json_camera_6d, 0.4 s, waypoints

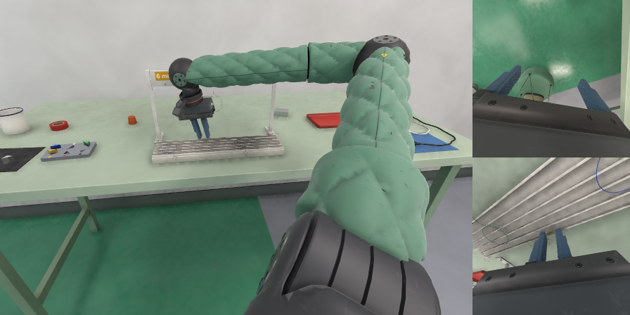R -111 -79 824, 18 76 62, -98 6 21, 18. L -518 76 344, 0 86 51, 46 -45 76, 110. Camera 407, 0 -86 -52
{"right": {"position": [-0.111, -0.079, 0.824], "rotation": [-0.119, 0.642, -0.758, -0.977, 0.062, 0.206], "gripper": 0.018}, "left": {"position": [-0.518, 0.076, 0.344], "rotation": [-0.887, -0.240, 0.395, 0.462, -0.454, 0.761], "gripper": 0.110}}

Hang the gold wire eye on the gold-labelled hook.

{"right": {"position": [-0.110, -0.075, 0.828], "rotation": [-0.117, 0.639, -0.760, -0.977, 0.062, 0.202], "gripper": 0.018}, "left": {"position": [-0.518, 0.075, 0.344], "rotation": [-0.886, -0.241, 0.395, 0.463, -0.455, 0.761], "gripper": 0.110}}
